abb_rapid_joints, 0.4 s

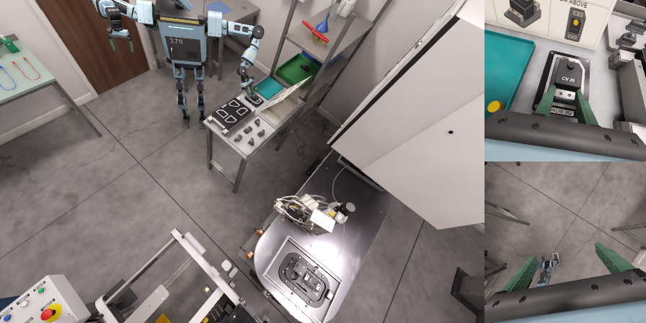R joints 54 108 -21 139 -74 82 41, 279 -395 313, 28 0 -96, -1 -100 0, 110. L joints 32 93 -64 119 14 -57 -67, 345 578 38, 50 49 -71, 70 -71 0, 37. Torso joints 505. Base. Camera 1675 254 1337, -45 14 -88, 4 99 14
T_ROB_R: MoveAbsJ [54.3,108.5,-21.4,139.5,-74.1,82.2,41.1], vmax, fine, tool0;
T_ROB_R: g_MoveTo 110.0;
T_ROB_L: MoveAbsJ [32.2,93.2,-64.2,119.4,13.6,-57.1,-67.5], vmax, fine, tool0;
T_ROB_L: g_MoveTo 37.1;
Set_torso [504.7];
Set_base [0.0,0.0,0.0];

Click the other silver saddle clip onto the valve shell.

T_ROB_R: MoveAbsJ [54.3,108.5,-21.3,139.5,-74.1,82.2,41.1], vmax, fine, tool0;
T_ROB_L: MoveAbsJ [32.4,94.0,-63.9,120.0,14.4,-56.8,-67.8], vmax, fine, tool0;
T_ROB_L: g_MoveTo 0.0;
Set_base [-0.2,0.1,0.0];
